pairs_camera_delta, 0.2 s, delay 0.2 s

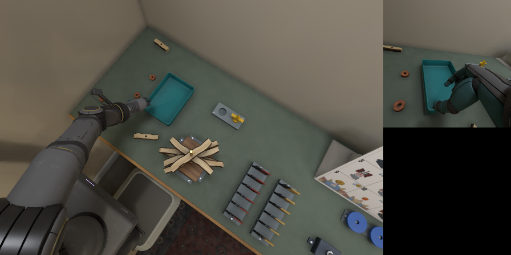R -190 -94 660, -11 -19 98, 96 -26 6, 24, tips 13 14 105, 13 65 106, 5 36 62. Base. Camera 729, 0 -23 -97

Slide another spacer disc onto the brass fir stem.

position x=-35 y=-38 z=+50 rotation rx=+0.4 ry=-4.3 rz=-17.9 grip=+1 thumb thumb_x=+0 thumb_y=+0 thumb_z=+0 index index_x=+0 index_y=+0 index_z=+0 middle middle_x=+0 middle_y=+1 middle_z=-1
